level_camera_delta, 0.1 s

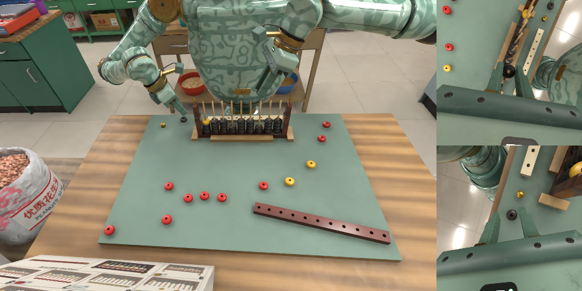R -165 490 649, 37 91 19, 43 1 -90, 36. L 89 369 553, -43 90 -4, -9 0 100, 22. Base. Camera 563, -6 73 69, 100 8 0

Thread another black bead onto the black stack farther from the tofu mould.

R500500499500500500500 L500504501500500500478 B500500500
